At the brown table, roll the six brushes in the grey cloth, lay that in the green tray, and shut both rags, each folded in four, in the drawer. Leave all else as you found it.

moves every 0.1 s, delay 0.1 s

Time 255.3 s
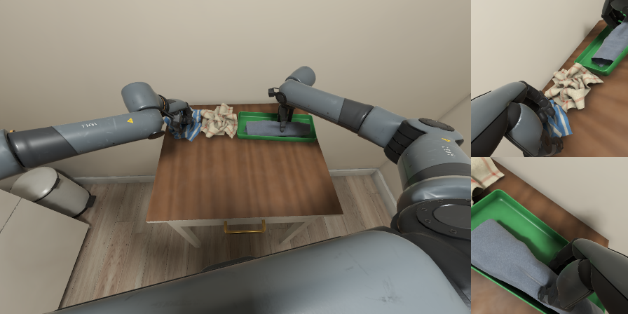C556 R548648388496589455509545589013t517530624i525561625m506558625r487554622e591576309 L453627370500600501469500405035t516479624i526427624m506427625r485427621e390557278 E487556

R500504504
R500504504500500501500
R500504504
R500503504
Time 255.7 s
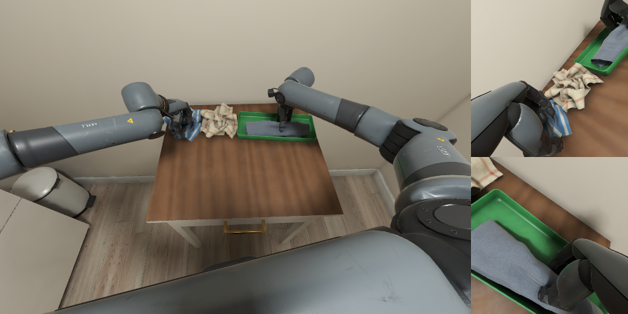C556 R547650389496589455508545589013t517530624i525561625m506558625r487554622e590576310 L453627370500600501469500405035t516479624i526427624m506427625r485427621e390557278 E487556

R500503504
R500504504
R500504504
R500503503
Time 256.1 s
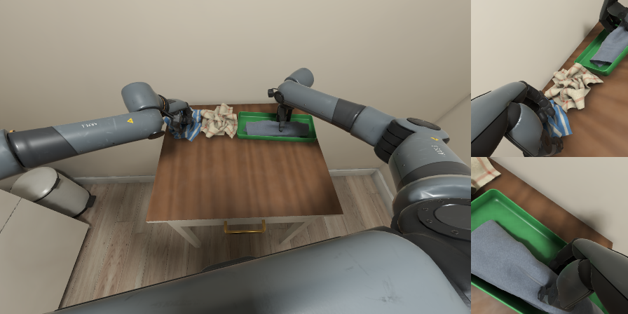C556 R547651391495589455508546589013t517530624i525561625m506558625r487554622e587577311 L453627370500600501469500405035t516479624i526427624m506427625r485427621e390557278 E487556

R500502502
R500501501t500504499i500498500
hold
R500501500
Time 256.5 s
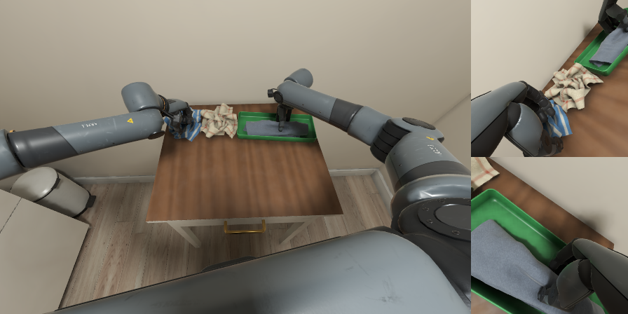C556 R547652392495589455508545589013t517529624i525560625m506558625r487554622e586577312 L453627370500600501469500405035t516479624i526427624m506427625r485427621e390557278 E487556

hold
hold
R500500500
hold
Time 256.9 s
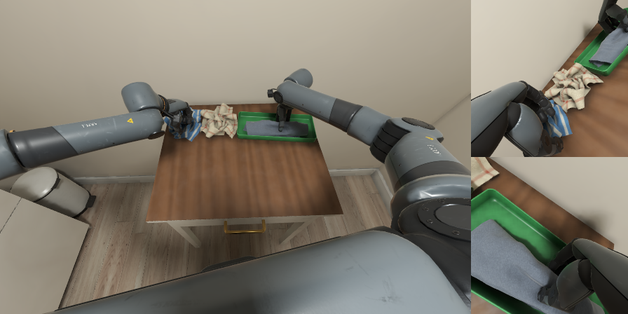C556 R547652392495589455508545589014t517528624i525560625m506558625r487554622e586577312 L453627370500600501469500405035t516479624i526427624m506427625r485427621e390557278 E487556

hold
hold
hold
hold
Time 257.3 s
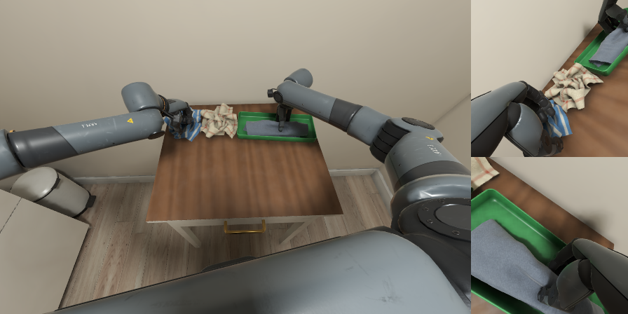C556 R547652392495589455508545589014t516528624i525560625m506558625r487554622e586577312 L453627370500600501469500405035t516479624i526427624m506427625r485427621e390557278 E487556

hold
hold
hold
hold
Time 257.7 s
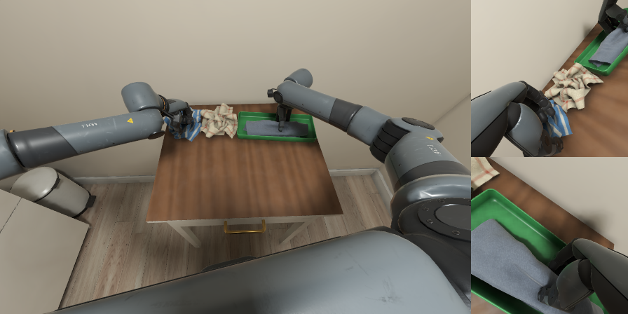C556 R547652392495589455508545589014t517529624i525560625m506558625r487554622e586577312 L453627370500600501469500405035t516479624i526427624m506427625r485427621e390557278 E487556

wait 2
R500499500t500504499m500501500r500500499
Rt500500499i500504499m500506500r499508500
R500499500t500502500i500502500m500504500r499508499
R500498501t500496500i501507500m500509500r499511499
R500496501t500499500i500504500m500504500r499506500
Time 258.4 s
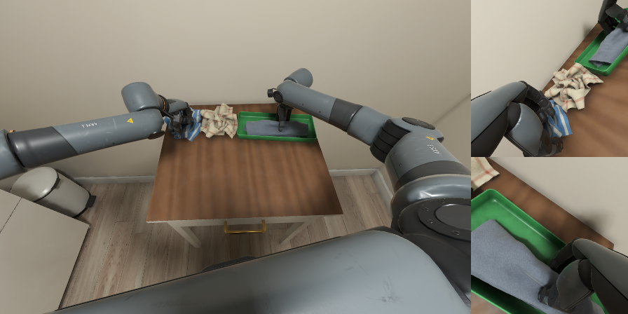C556 R547652392495589455508545589017t517529624i525563625m506562625r486560621e586577312 L453627370500600501469500405035t516479624i526427624m506427625r485427621e390557278 E487556

R500492501501500500500t500494500i501509500m500507500r499508500
R500488502503499499500t500493500i501510500m500508500r499509500
R499482502505499499500t500493500i501506500
R498478502507498500500
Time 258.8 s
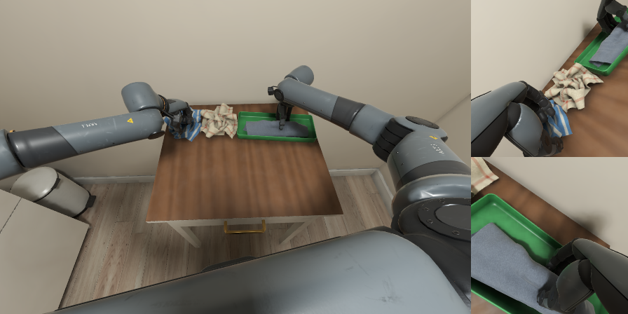C556 R548650393496590456508544589028t517525624i526571625m506569625r485569621e587576312 L453627370500600501469500405035t516479624i526427624m506427625r485427621e390557278 E487556

R495478500508497500500i500499500r500501500
R491479497508495500500
R485483492509493500500
R481487489509492501500
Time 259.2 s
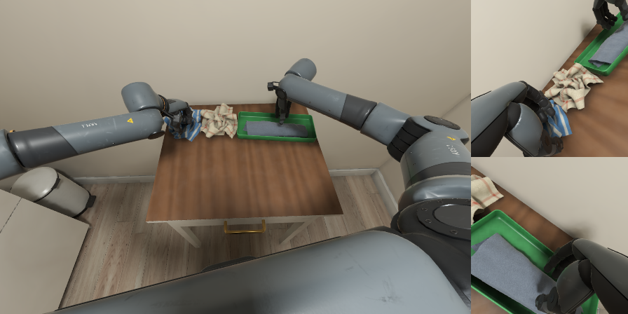C556 R545640393498594467504533594038t516520624i526574625m506574625r485574621e593574309 L453627370500600501469500405035t516479624i526427624m506427625r485427621e389557278 E487556

R478489487508492501500
R477490486508492501500
R476490485509491501500
R477490485508491501500
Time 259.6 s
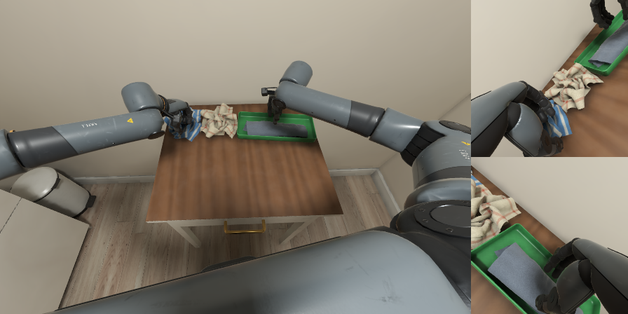C556 R536635388500598480492520598038t516520624i526574625m506574625r485574621e598573305 L453627370500600501469500405035t516479624i526427624m506427625r485427621e390557278 E487556

R477490485508492501500e506498495
R478491486508492501500
R481492488507493501500
R485494491505494501500
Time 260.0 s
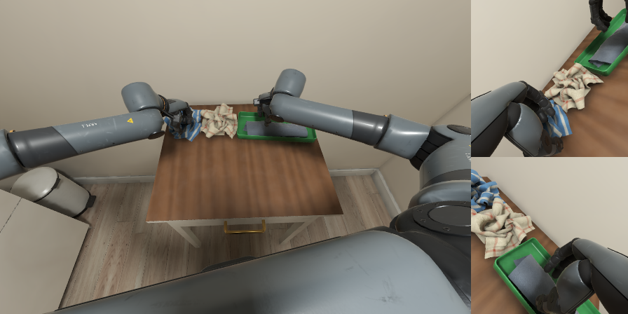C556 R526630382501600493479507597038t516520624i526574625m506574625r485574621e600573303 L453627370500600501469500405035t516479624i526427624m506427625r485427621e390557278 E487556

R490496494504496501500
R494498496503498501500
R497499498501499500500
hold
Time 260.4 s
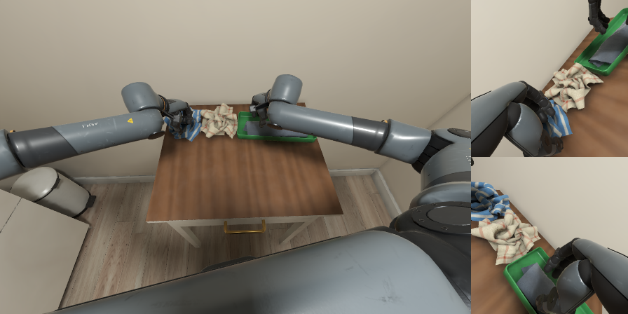C556 R521628380500600500472500596038t516520624i526574625m506574625r485574621e601574302 L453627370500600501469500405035t516479624i526427624m506427625r485427621e390557278 E487556

hold
hold
R496500500500499501500t500502500i500497500m500497500r500498500 L500500502500503500500t500497500i500502500m500503500r500503500
R492501500t501505499m500499499r500497500 L501501504500506500500t501496499i500501500m500501499
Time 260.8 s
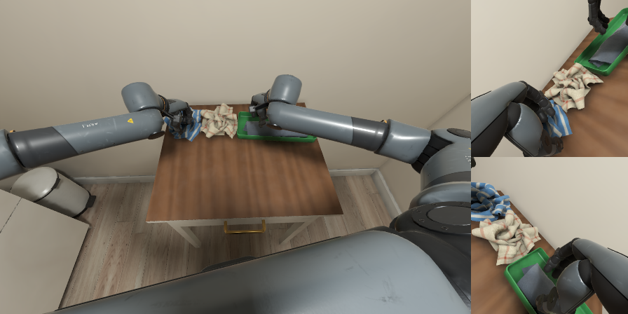C556 R521628379500600500472500596038t516520624i526574625m506574625r485574621e601574302 L453627370500600501468500405035t516479624i526427624m506427625r485427621e390557278 E487556

R487503500501498500500t500502500i500498500m500498500r500498500 L502502507499509501500t501491498i500503499m500502499
R483504500501497500500 L502502510498512501500t500499500i500499500
R481503501501496500500 L502502511498514501500t500496500i500502500m500502500
R480503501501496500500 L502503511499515501500t500492499i500505500m500503500
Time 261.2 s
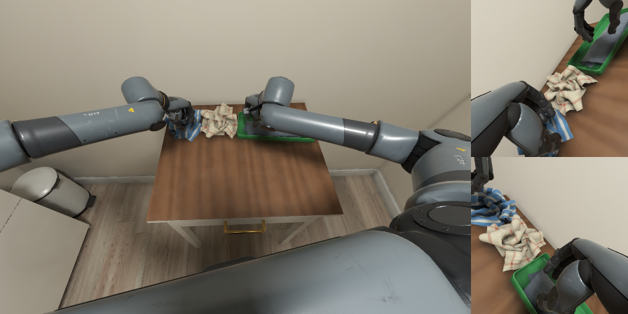C556 R515629379500600501469499595033t517522624i526571625m506572624r485572621e598576304 L454628373499600499456499410027t517473623i526429624m506430624r485430621e392555281 E487556

R479504500501496501500 L502502512499516500500t501487497i499507499m500504499
R479504500501496501500 L502502511498516500500t500506501i500499501m500499501
R480505501501496501500 L503502512499516501500
R481507502501496501500 L503505511499515502500
